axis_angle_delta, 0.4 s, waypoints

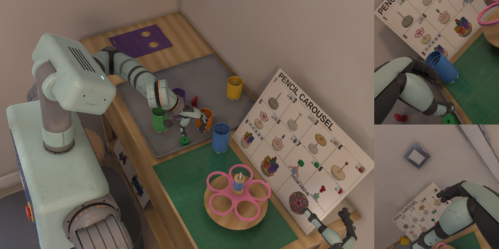R 495 -402 367, 24 97 -7, 90 -25 -37, 81, tips 13 -10 103, 18 89 104, 3 90 105. L 452 98 117, 0 -10 -99, -99 11 -1, 45, tips 13 -11 105, 18 -68 105, 4 -70 105. Base. Camera 49 -641 1116, 30 58 -75, 89 -45 1

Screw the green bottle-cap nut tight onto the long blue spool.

left position: -0.2 5.8 -4.9; rotation: 0.45 0.03 0.89 10.6; gripper: 4.8; thumb: 0.0 0.2 0.0; index: 0.0 -0.2 0.0; middle: 0.0 0.1 0.0
base: 0.0 0.0 0.0
